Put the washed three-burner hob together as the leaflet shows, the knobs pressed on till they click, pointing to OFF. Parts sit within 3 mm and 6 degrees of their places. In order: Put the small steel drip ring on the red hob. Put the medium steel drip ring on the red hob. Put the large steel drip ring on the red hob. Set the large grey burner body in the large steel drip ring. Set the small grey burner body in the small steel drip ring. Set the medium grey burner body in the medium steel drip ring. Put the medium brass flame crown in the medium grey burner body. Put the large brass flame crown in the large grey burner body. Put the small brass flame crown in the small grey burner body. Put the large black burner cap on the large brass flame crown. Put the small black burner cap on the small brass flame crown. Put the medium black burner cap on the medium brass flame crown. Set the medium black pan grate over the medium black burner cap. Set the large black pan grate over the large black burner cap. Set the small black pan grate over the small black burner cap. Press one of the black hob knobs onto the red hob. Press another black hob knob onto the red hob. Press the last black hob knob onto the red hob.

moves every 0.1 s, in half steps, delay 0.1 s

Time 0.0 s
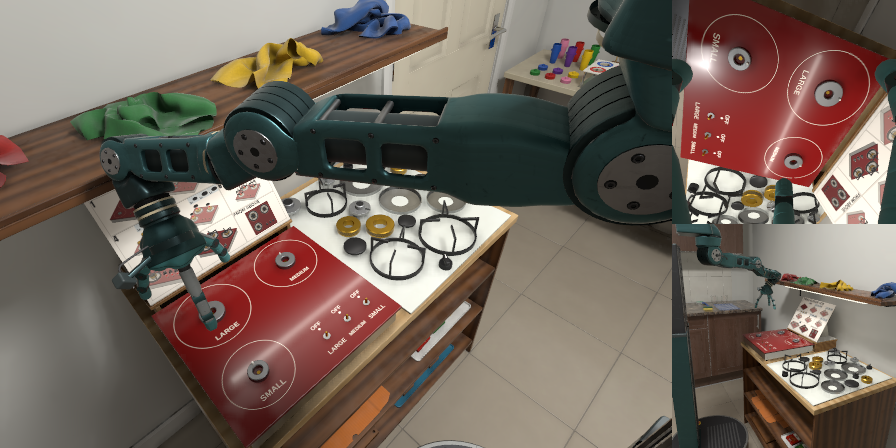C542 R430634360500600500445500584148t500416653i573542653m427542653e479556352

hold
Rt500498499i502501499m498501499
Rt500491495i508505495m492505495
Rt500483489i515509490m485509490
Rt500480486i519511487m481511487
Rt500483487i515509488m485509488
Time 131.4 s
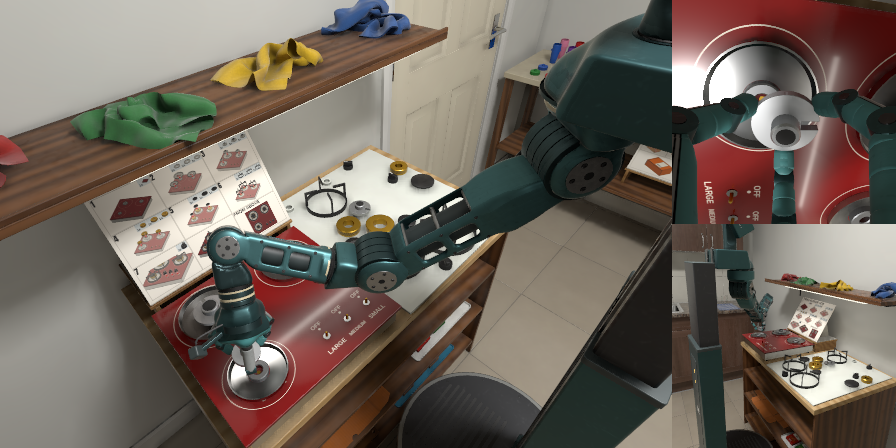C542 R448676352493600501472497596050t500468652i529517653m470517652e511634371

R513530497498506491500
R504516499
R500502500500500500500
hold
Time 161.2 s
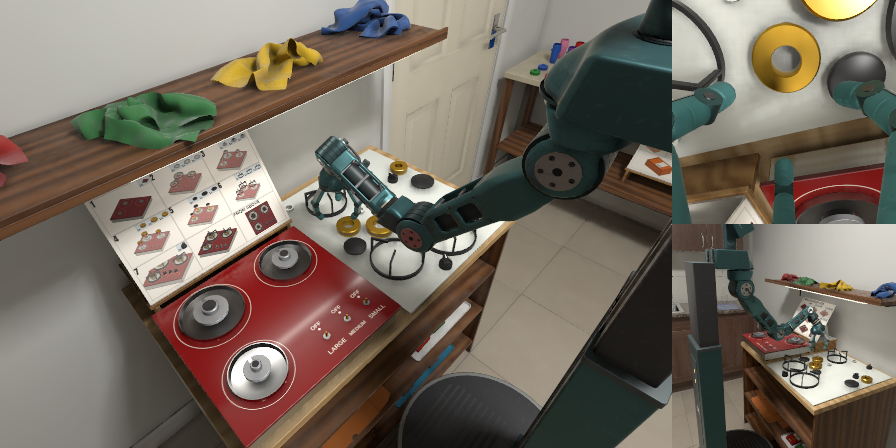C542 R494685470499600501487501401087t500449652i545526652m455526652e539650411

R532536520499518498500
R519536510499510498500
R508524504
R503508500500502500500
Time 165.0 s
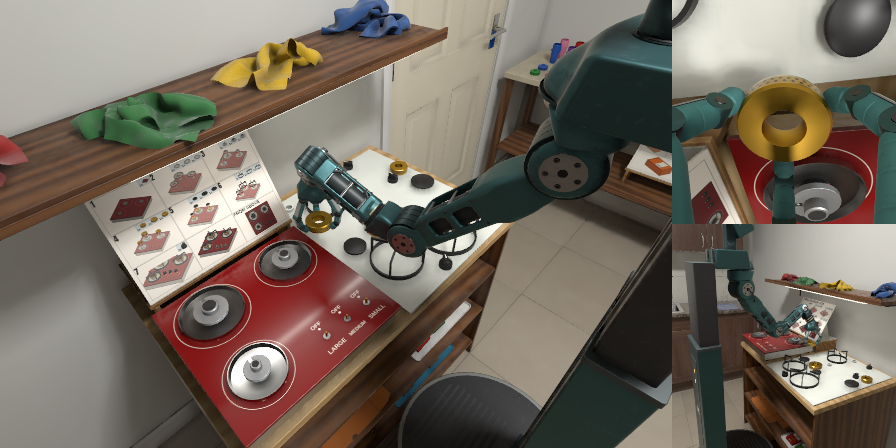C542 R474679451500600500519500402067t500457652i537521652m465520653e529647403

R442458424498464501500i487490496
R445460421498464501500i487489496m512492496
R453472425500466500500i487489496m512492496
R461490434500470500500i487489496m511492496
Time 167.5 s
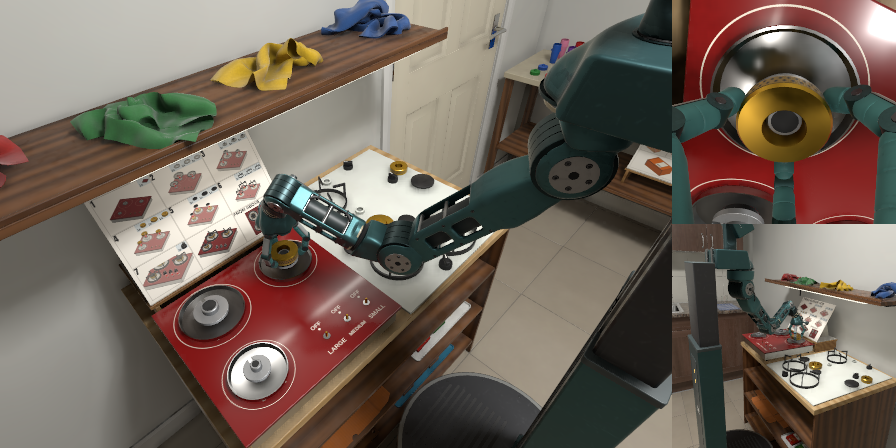C542 R456681426499600501556501417067t500458652i537521652m465520652e525647392

Ri488487496m509492498
Ri488487496m509492498
Ri488487496m510492497
R501500502t500507499i493493499m505496499
Rt500501500i499499500m501500500
Rt500499500i501500500m499500500
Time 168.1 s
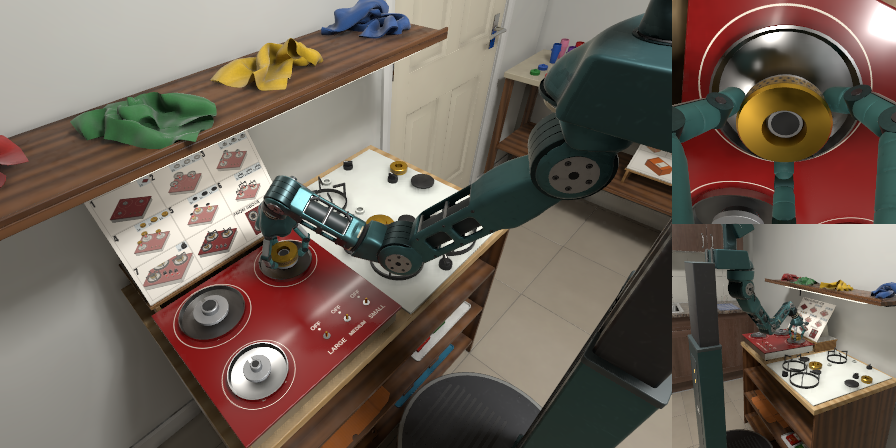C542 R456682426499600501556501417069t500457653i538522653m464521652e525647392

Rt500498500i501501500m499501500
Rt500498500i502501500m498501500
Rt500498500i502501500m498501500
Rt500494500i505503500m493504500
Rt500495500
Ri503502500
hold
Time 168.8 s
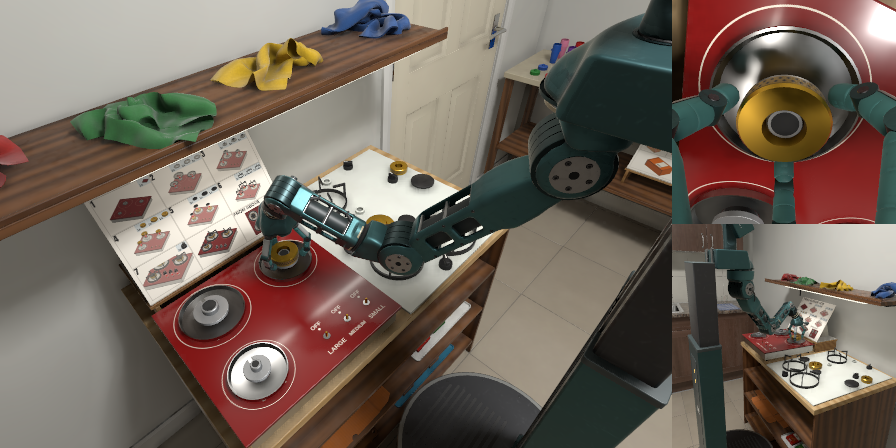C542 R456682426499600501556501417082t500450653i543525653m458524653e525647392

hold
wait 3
R500486500t500495500i504503500m496503500
R501470502t500493500i506504500m494504500
R506454508500502503500
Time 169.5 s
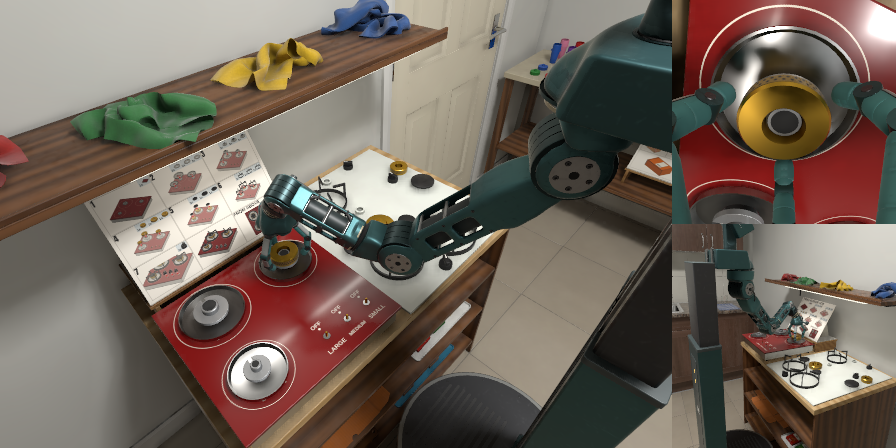C542 R456679426499600501556501417091t500446653i546527653m454527653e524647392

R514448517500504500500
R532452541500506500500
R550462563499510498500
R565478576499512498500
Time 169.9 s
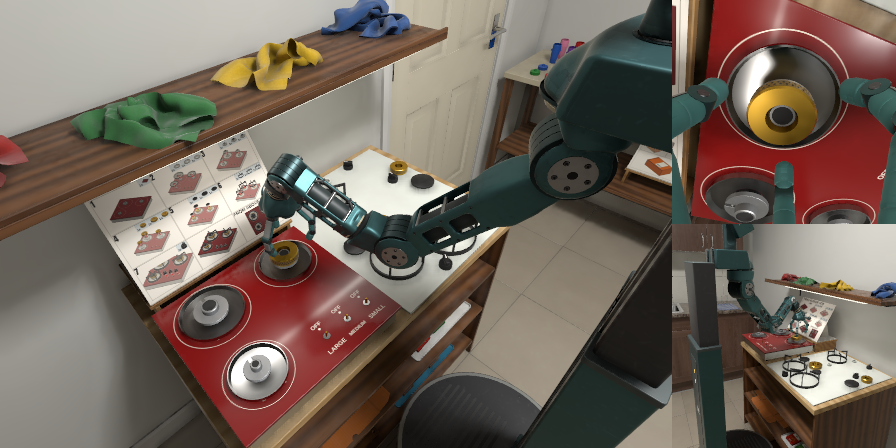C542 R462669433499600501552501414097t500443653i549528653m451528652e525645397

R571488576499512498500
R574498574499512498500
R576504570499512498500
R581510566500512500500
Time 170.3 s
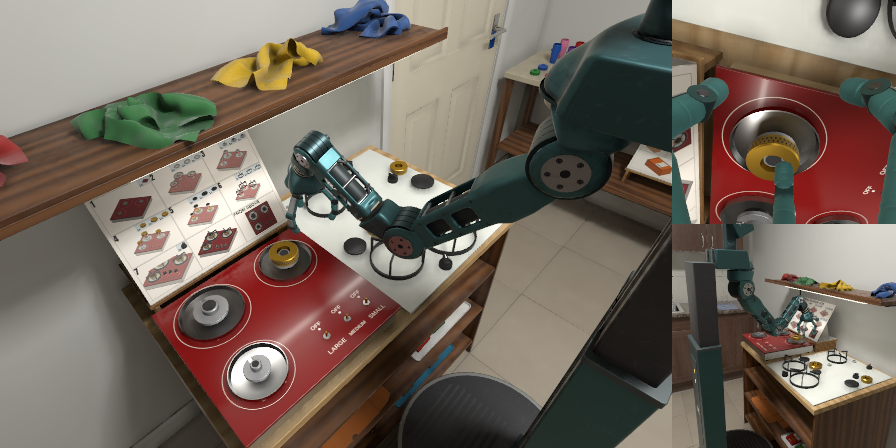C542 R477668449499600500544500410097t500443653i549528653m451528652e531648405

R582514562500512500500
R584520558502512499500
R586526553502512499500
R586534548500512500500
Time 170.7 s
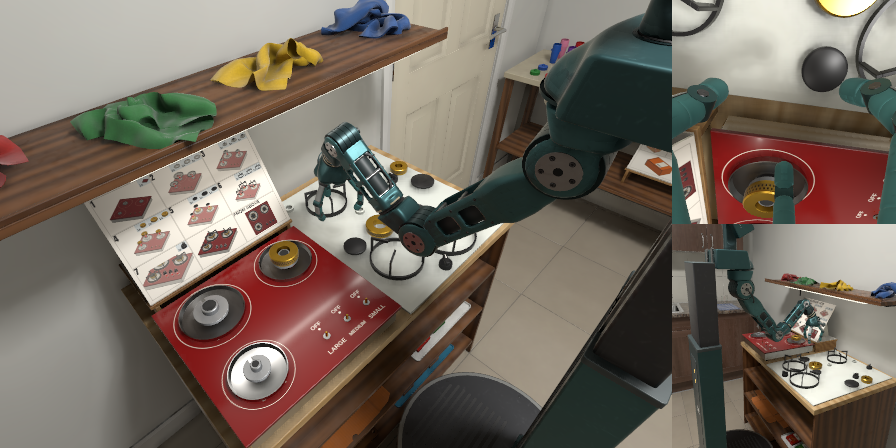C542 R494672461499600500536500407097t500443653i549528653m451528652e542653409

R585538543500512500500
R586542538500512497500
R585546533500512497500
R574548524500512500500
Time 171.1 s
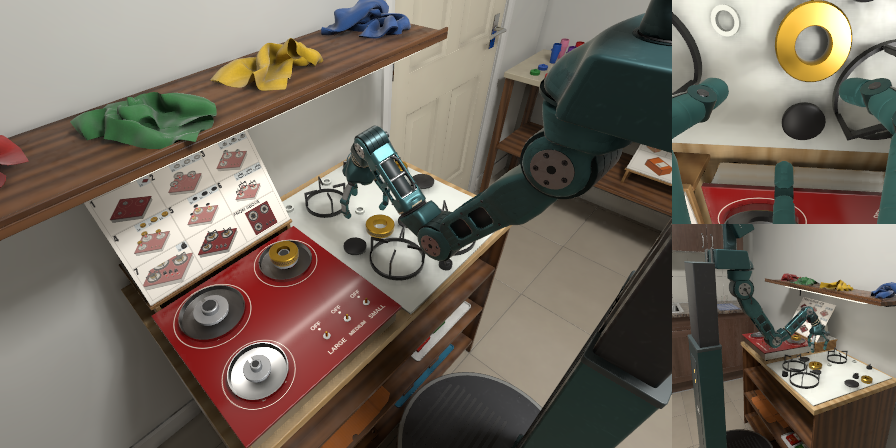C542 R512681469500600500528500404097t500443653i549528653m451528652e553658409

R558550517500508500500
R536546509500506500500
R521538503
R508522501
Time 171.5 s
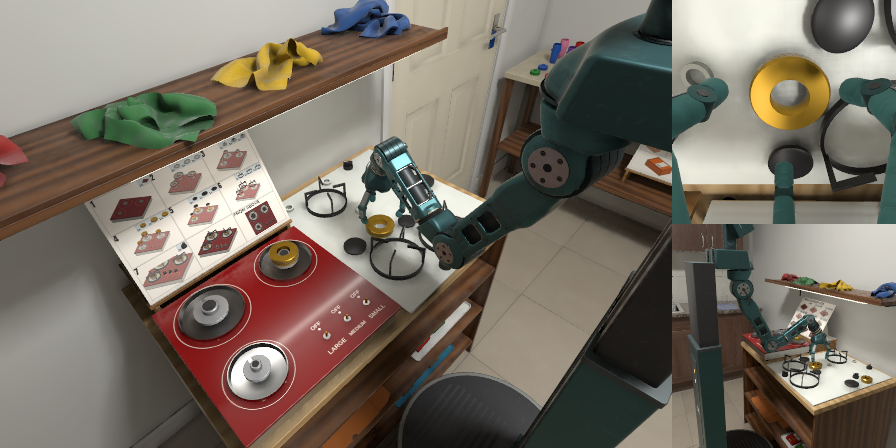C542 R521691471499600500523500403097t500443653i549528653m451528652e559661406

R503510500
hold
hold
R498516494502500499500
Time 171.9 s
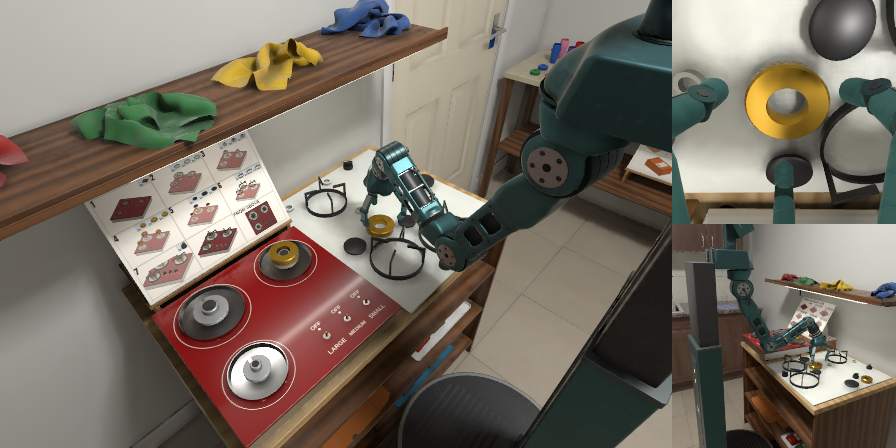C542 R521691471499600500523500403097t500443653i549528653m451528652e560662405

R497534490
R498544491502502499500
R499540496
R499530498
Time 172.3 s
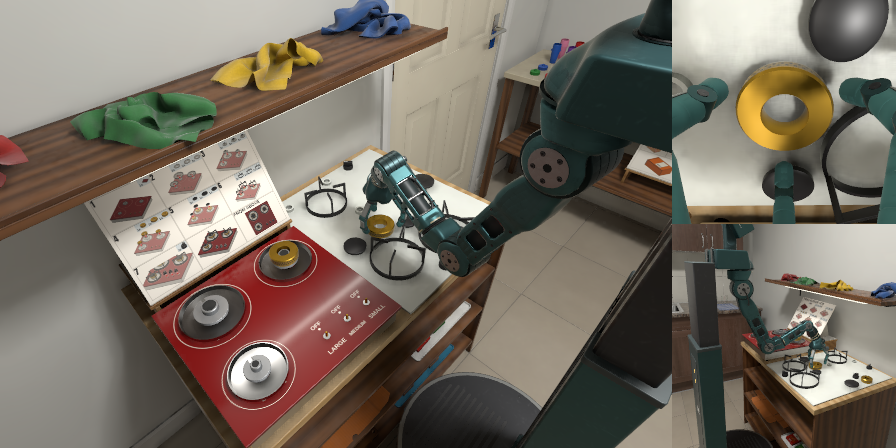C542 R521699470500600501523500403097t500443653i549528653m451528652e561663402

R500520500
R500510500
R500506500
hold
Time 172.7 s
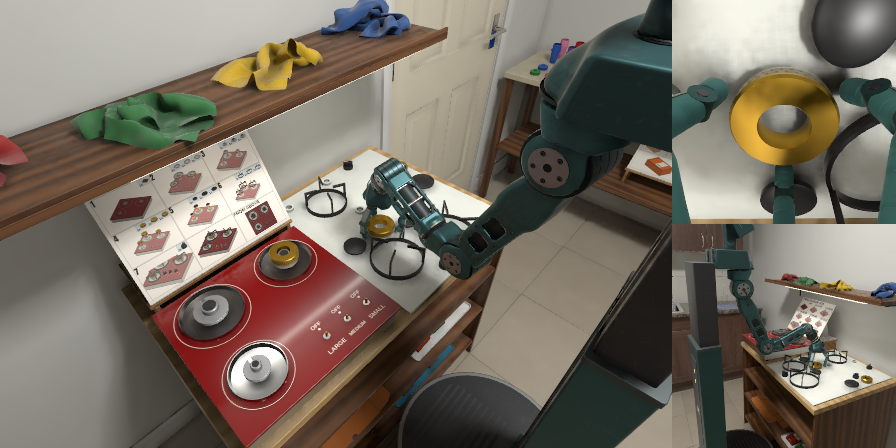C542 R521702470500600501523501403097t500443653i549528653m451528652e561664401

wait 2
Rt500506500i495497500m505497500
Rt500512500i490495500m510494500
Rt500512500i490494500m510494500
Rt500512500i490494500m510494500
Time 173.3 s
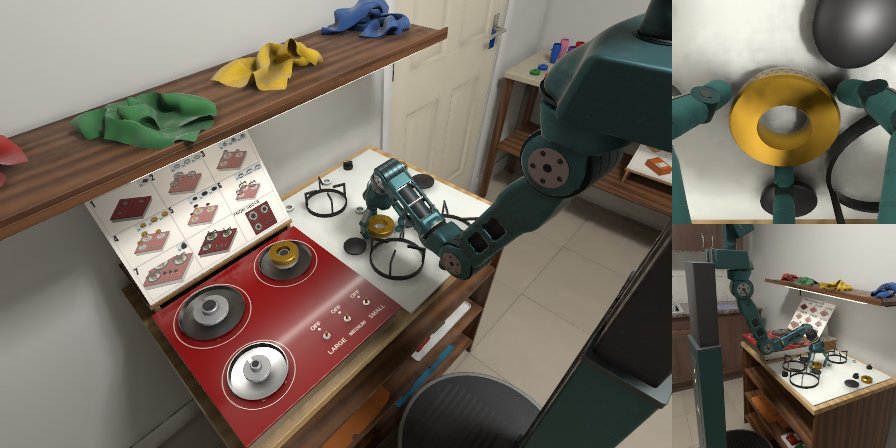C542 R521702470500600501523501403083t500451653i544525653m457525652e562664401

Rt500501500i499499500m503498500
Rt500504499i494496499m506497499
Rt500509498i488493498m511494498
Rt500513498i484491497m515492497
R500492500t500512498
R498478501
R493458501503498500500
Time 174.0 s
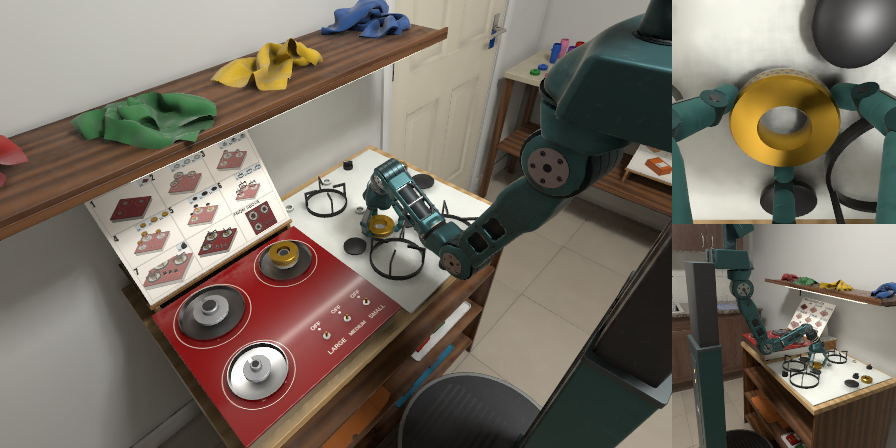C542 R521701470500600500523500403078t500453653i542524653m459523652e561663401

R486442493503496500500
R475432479500490500500
R458428462500484500500
R445432447500480500500
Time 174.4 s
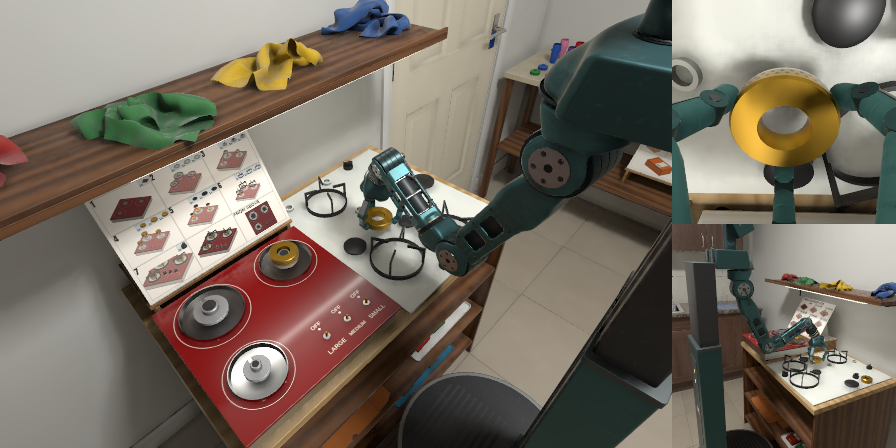C542 R516688466500600502529502404078t500453653i542524653m459523652e557662403

R439442436500478500500
R438452429499476498500
R439460423499474498500
R439464423498472501500
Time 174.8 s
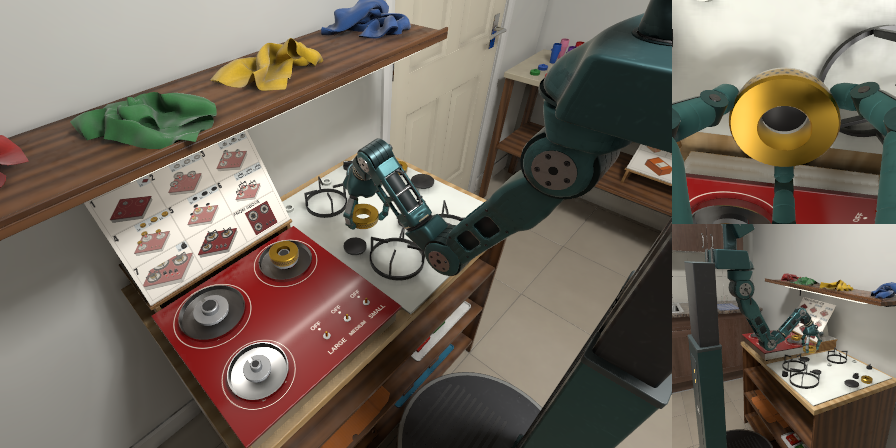C542 R504678454500600502543502410078t500453653i542524653m459523652e550660401

R438466422498472501500
R435466424498472501500
R432468427498472501500
R428470429497474500500
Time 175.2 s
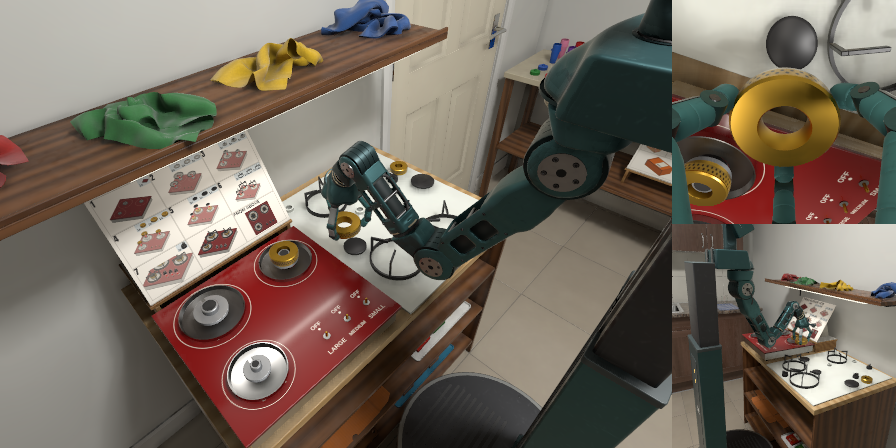C542 R489671436500600501562501421078t500453653i542524653m459523652e543658397

R427468431500474500500
R425468432500474500500
R425468432498476501500
R425468435498478501500
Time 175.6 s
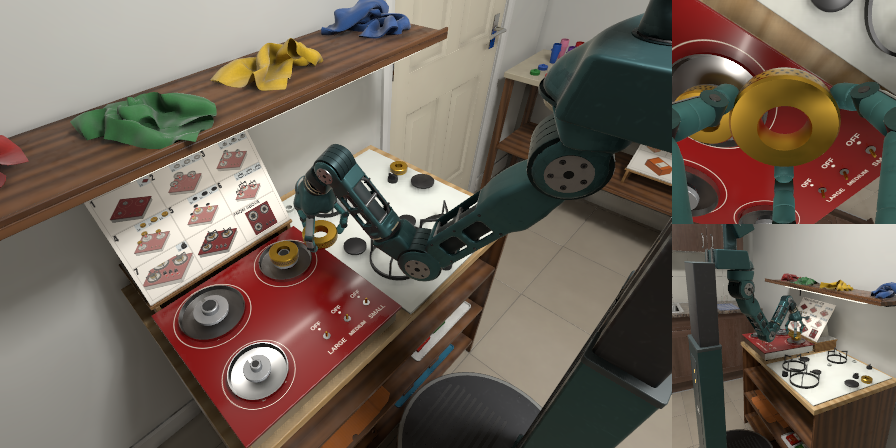C542 R476666423500600501574501432078t500453653i542524653m459523652e532653393

R425468435498478501500
R425466432500478500500
R428466429500478500500
R433468426498478501500i486490497
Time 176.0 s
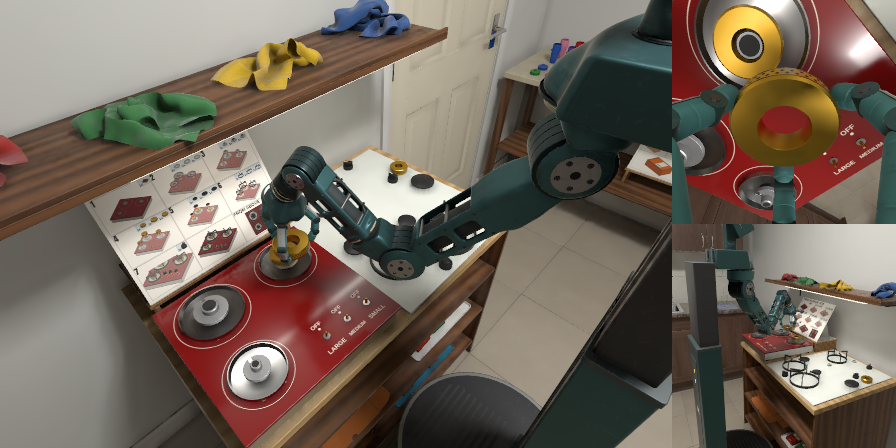C542 R460659409500600501583500445078t500453653i542524653m459523652e521645387

R436470423498480501500i486490497
R443474422498480501500i486490497
R453482427500482500500i486490497
R464498441501486502500i486490497
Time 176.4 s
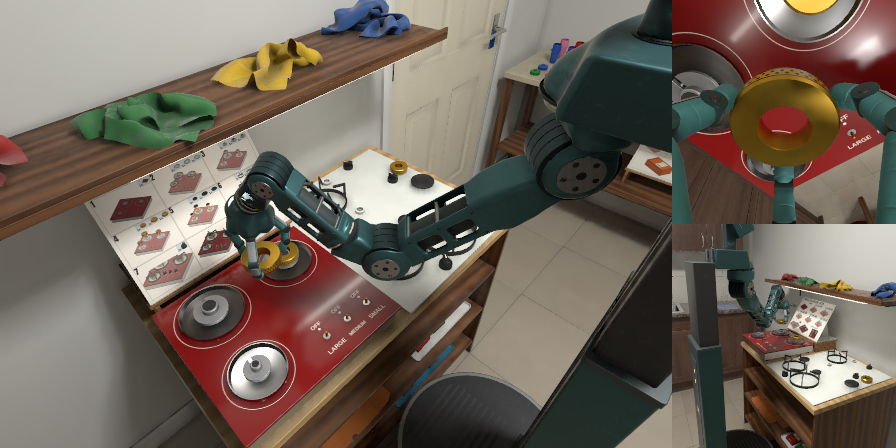C542 R448654394500600500591500458078t500453653i542524653m459523652e514638380

R477512459500490503500i486490497
R486516477498494501500i486490497
Ri486490497
Ri486490497
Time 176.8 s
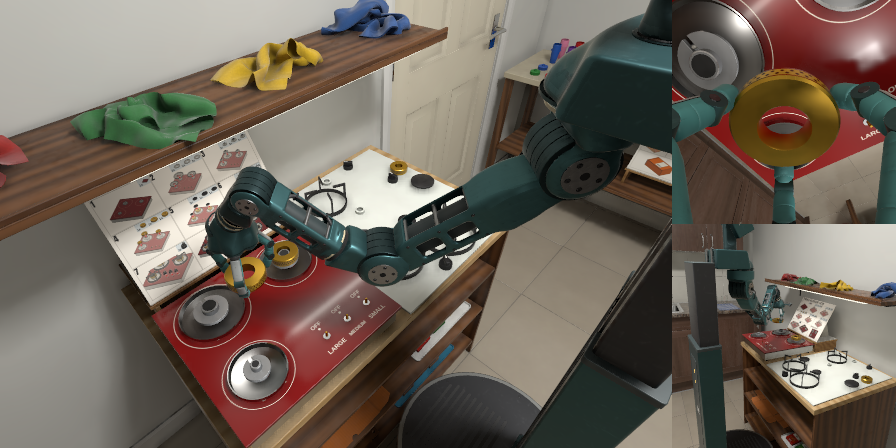C542 R443656386500600500593500464078t500453653i542524653m459523652e513637377

Ri486490497
Ri486490497
R502502499i486490497
R500514500i486490497e500516500
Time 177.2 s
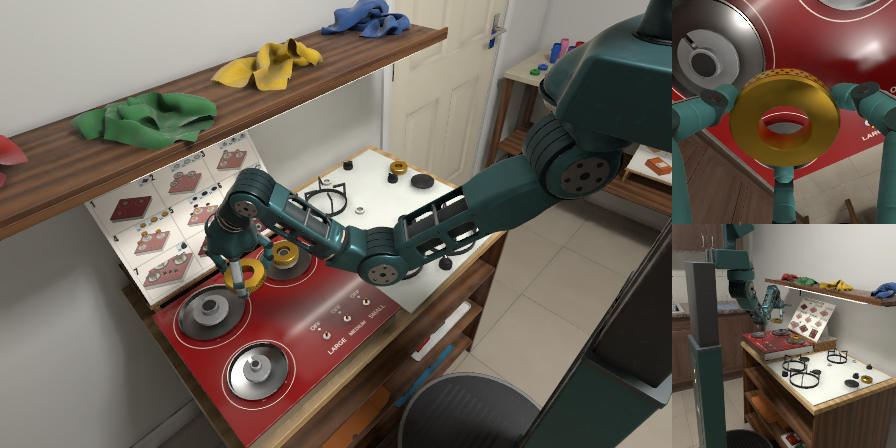C542 R443656386500600500593500464078t500453653i542524653m459523652e513637377

R501532502i486490497e500534500
R501546502i486490497e501546502
R500554500i486490497e504550499
R500550500i486490497e503548500
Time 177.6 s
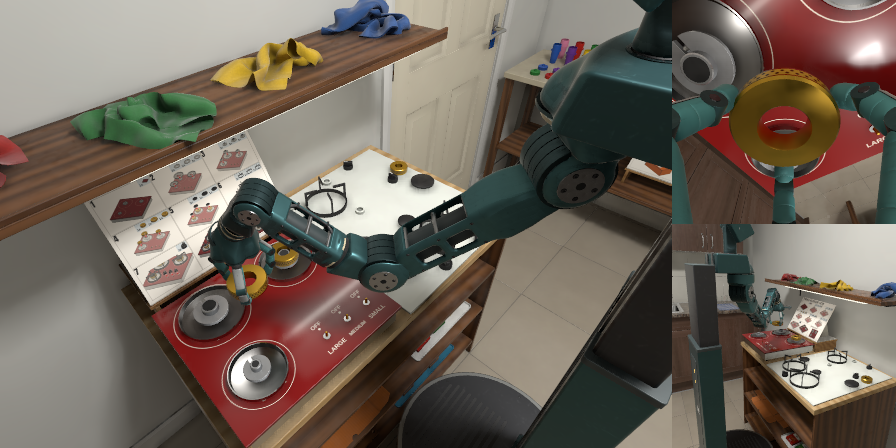C542 R443664386500600500593500464078t500453653i542524653m459523652e514646377

R502544499i486490497e500546500
R500540500i486489497e500544500
R500536500i486489497e497542500
R501524502i486489497e496532501
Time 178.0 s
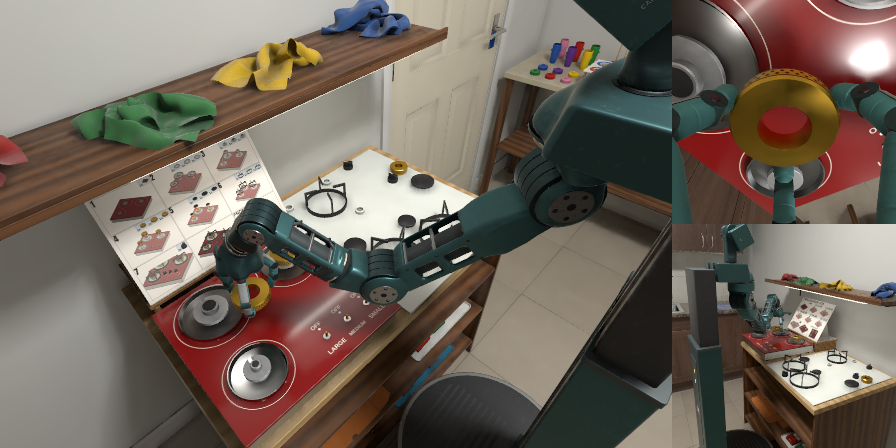C542 R443675386500600500593500464078t500453653i542524653m459523652e514655377

Ri486489497
Ri486489497
R502496499i486489497
Ri486489497
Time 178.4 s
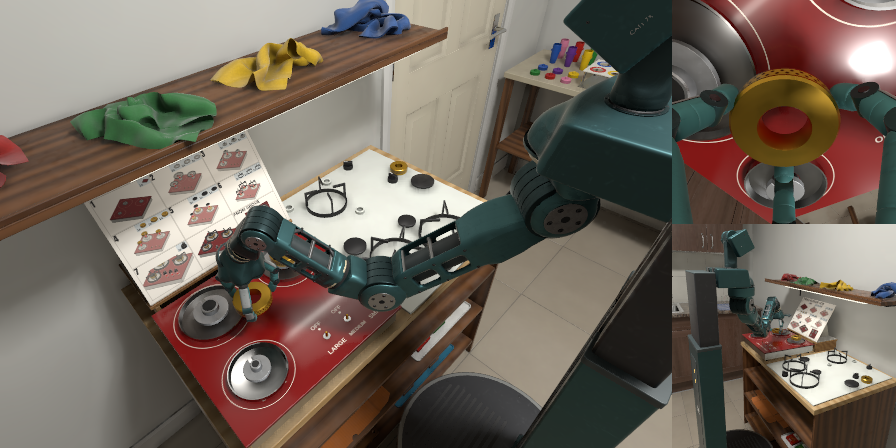C542 R443676386500600500593500464078t500453653i542524653m459523652e513657378

Ri486489497
R498494501i486489497
R497482500i486489497
R487470500i486489497
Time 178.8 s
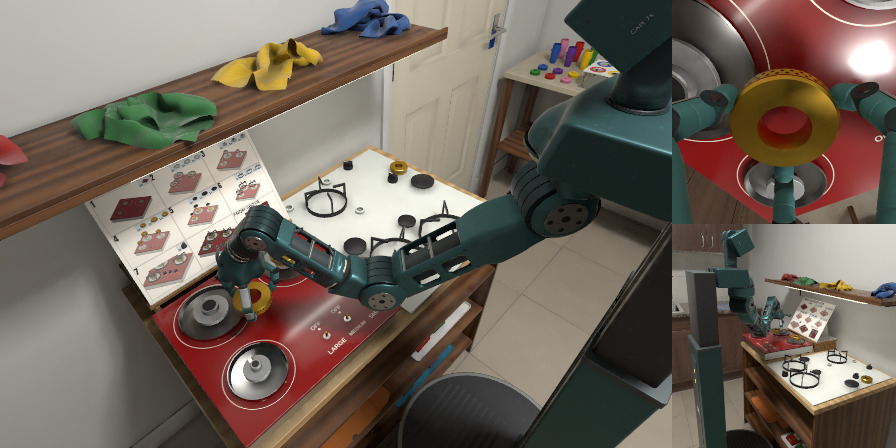C542 R443675386500600500593500464078t500453653i542524653m459523652e513656378

R470464501i486489497
R451468504i486489497
R430478506500502500500i486489497
R419488505i486489497
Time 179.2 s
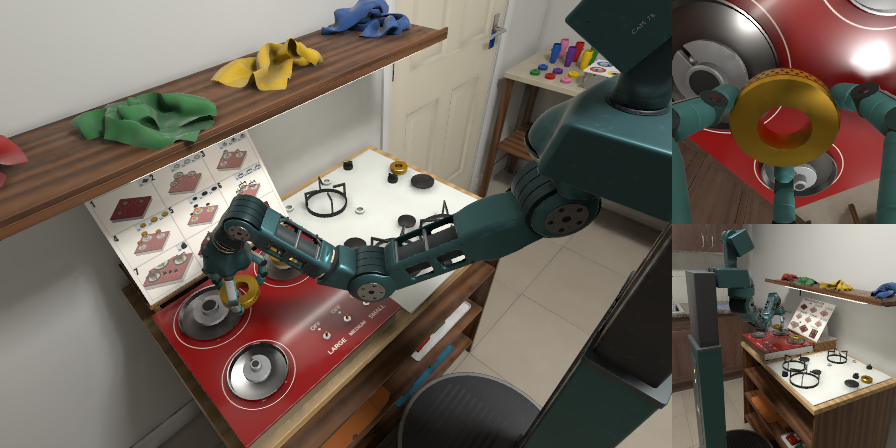C542 R431669387500600500593500463078t500453653i542524653m459523652e506646378

R419490505i486489497
R433500504i487489497
R453518503i487489497
R473534502i487489497
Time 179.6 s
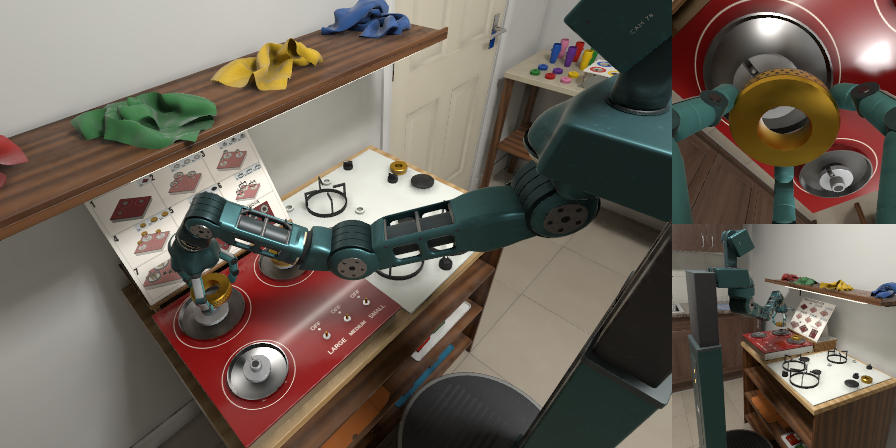C542 R419670387501600500593499463078t500453653i542524653m459523652e499630378

R488538502500498503500i487489497
R498530501i487489497
R503516500i487489497
Ri487489497
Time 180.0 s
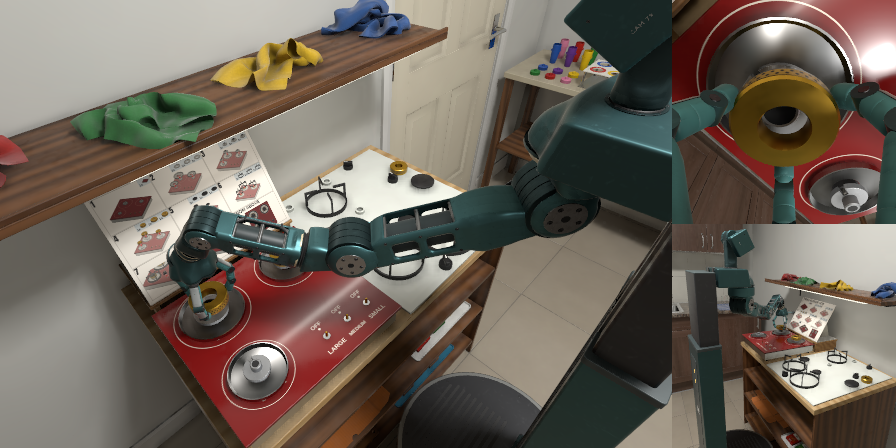C542 R418676388500600500593500464078t500453653i542524653m459523652e499632378

Ri487488497
R500498500i487488497
Ri487488497
Ri487488497
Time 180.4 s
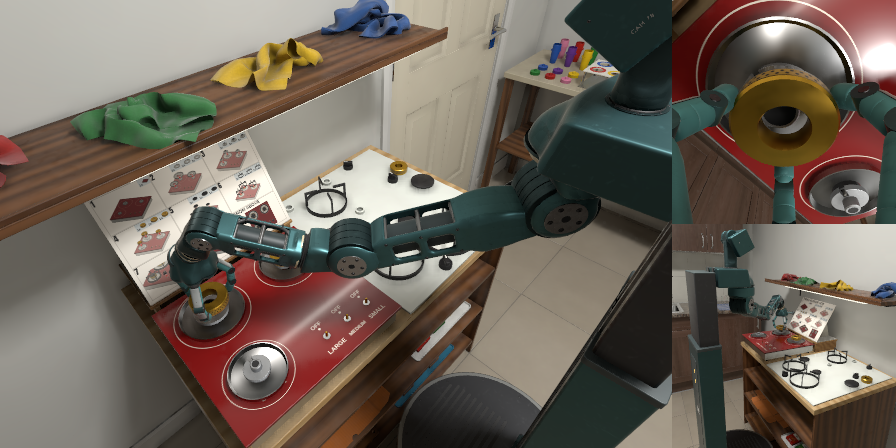C542 R418676388500600500593500464078t500453653i542524653m459523652e499632378

R499498498i487488497
R497500497i487488497
R493502495i487488497
R495504497i487488497
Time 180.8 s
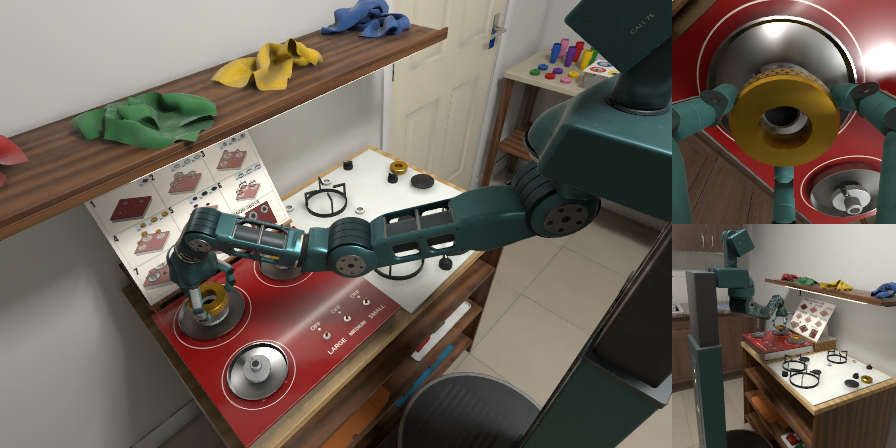C542 R417677387500600500593500464078t500453653i542524653m459523652e499631378

Ri487488497
R500506500i487488497
R500508500i487488497
R500510500i487488497
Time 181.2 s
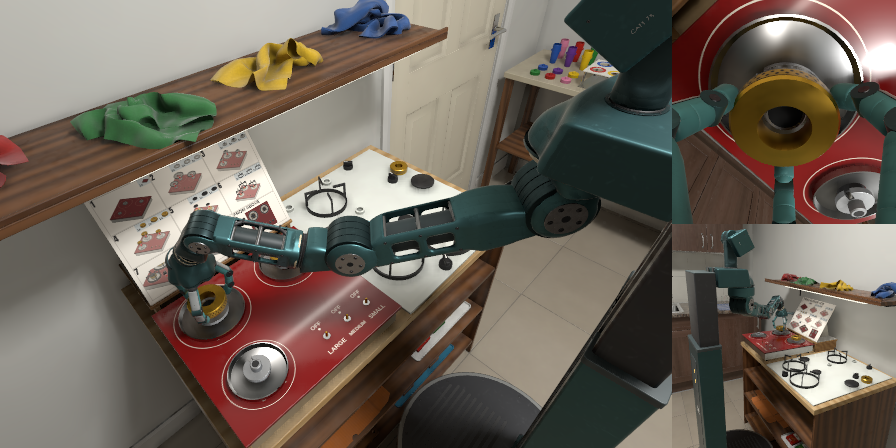C542 R417678387500600500593500464078t500453653i542524653m459523652e499630378

R500510500i487488497m513492497
R501510502i487488497
R501510502i487488497
R501508502i487488497m513492497
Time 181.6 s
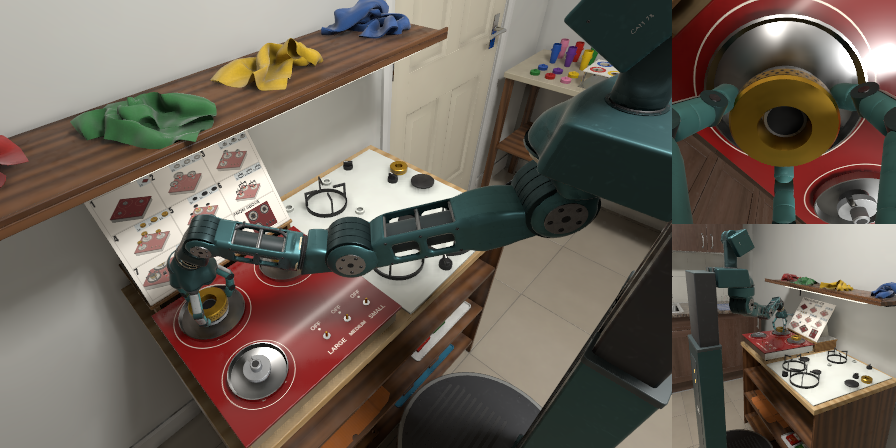C542 R417681387500600500593500464078t500453653i542524653m460523652e499631378

R500504500i487488497m513492497
Ri487488497m513492497
Ri487488497m513492497
Ri487488497
R502500499t500508499i491491498m509494498
Rt500502500i497497500m503498500
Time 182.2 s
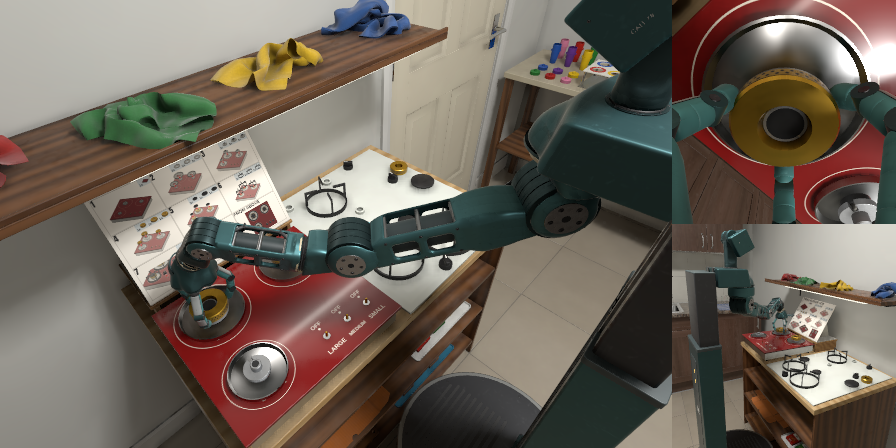C542 R417682387499600500593501464078t500453653i542524653m459523652e499631378

Rt500499500i501500500m499500500
Rt500499500i501501500m499501500
Rt500498500i502501500m498501500
Rt500498500i502501500m498501500
Rt500494500i505503500m495503500
Rt500494500m494503500
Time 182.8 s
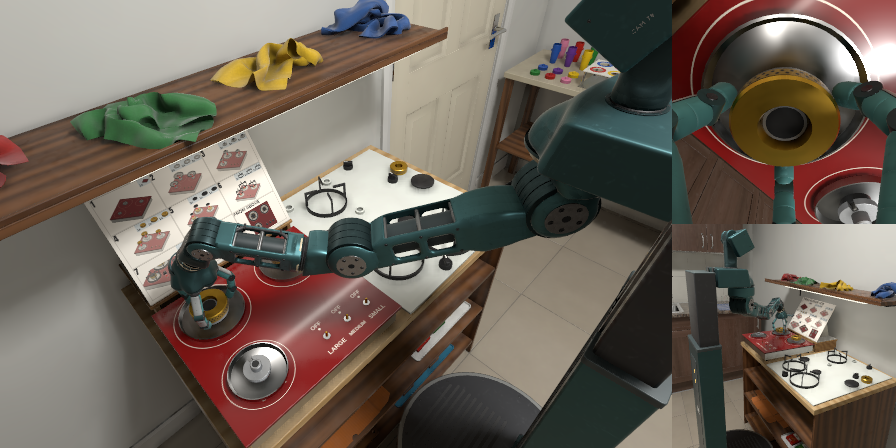C542 R417682387499600500593501464085t500449653i545526653m457525653e499631378

hold
hold
hold
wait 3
R500486500
